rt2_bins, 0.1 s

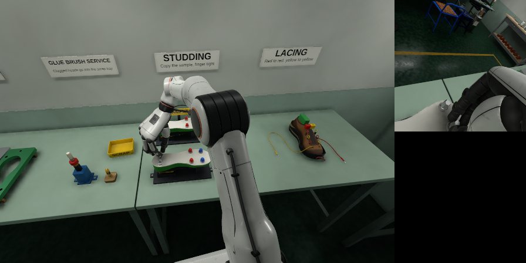R 600 179 148, 0 -1 -100, -53 85 -1, 3, tips 21 53 177, 34 77 179, 9 78 178, -14 57 90, -30 56 81. Base. Camera 24 138 761, 73 -17 -67, -22 -97 0

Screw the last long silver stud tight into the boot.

0 128 128 128 129 128 103 255 128 128 128 128 128 128 128 128 128 128 128 127 128 128 127 128 128 128
